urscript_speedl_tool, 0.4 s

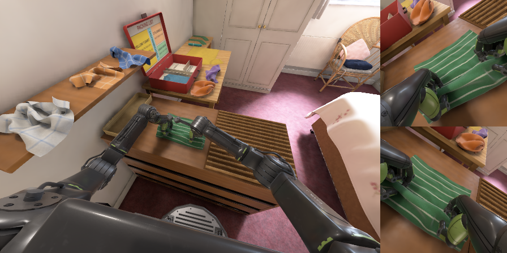R 8 607 409, -23 96 -17, 25 22 94, 2, tips 19 34 107, 19 57 108, 6 45 63, -10 43 56, -22 42 51. L -126 607 457, 8 96 -27, -35 -23 -91, 2, tips 17 -34 107, 19 -56 108, 7 -45 63, -10 -43 56, -22 -42 51. Base. Head 12 50. Camera 1314, 0 77 64, 100 0 0

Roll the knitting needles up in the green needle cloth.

speedl(in_tool([-0.003, 0.015, 0.011, 0.06, 0.01, 0.01]), a=5) # right
rq_move(254) # right
set_thumb([0.000, 0.000, 0.000]) # right
set_index([0.000, 0.000, 0.000]) # right
set_middle([0.000, 0.000, 0.000]) # right
set_ring([0.000, 0.000, 0.000]) # right
set_little([0.000, 0.000, 0.000]) # right
speedl(in_tool([-0.002, -0.015, 0.012, -0.05, 0.00, -0.01]), a=5) # left
rq_move(255) # left
set_thumb([0.000, 0.000, 0.000]) # left
set_index([0.000, 0.000, 0.000]) # left
set_middle([0.000, 0.000, 0.000]) # left
set_ring([0.000, 0.000, 0.000]) # left
set_little([0.000, 0.000, 0.000]) # left
set_base([0.000, 0.000, 0.000])
set_head([0.00, 0.00])
